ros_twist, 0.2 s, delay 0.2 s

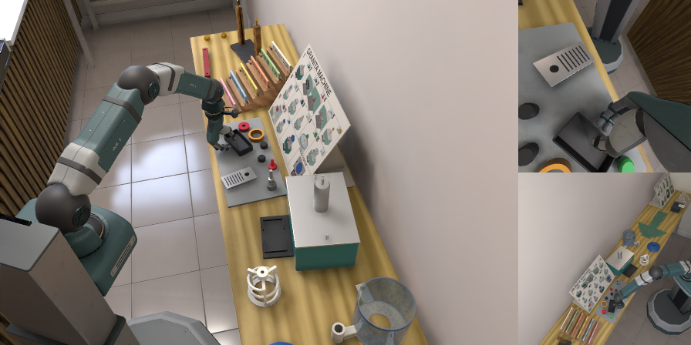R 674 -131 841, 47 -37 -80, -63 49 -60, 17, tips 15 31 124, 24 63 125, 6 62 125. Base. Camera -386 -654 1954, 63 25 -74, 31 -95 -6

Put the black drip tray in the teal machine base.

twist: {linear: {x: 0.000, y: 0.000, z: 0.000}, angular: {x: 0.00, y: 0.00, z: 0.00}}
gripper: {position: 0.016}
thumb: {thumb_x: 0.000, thumb_y: 0.000, thumb_z: 0.000}
index: {index_x: 0.000, index_y: 0.000, index_z: 0.000}
middle: {middle_x: 0.000, middle_y: 0.000, middle_z: 0.000}
cmd_vel: {linear: {x: 0.000, y: 0.000}, angular: {z: 0.00}}
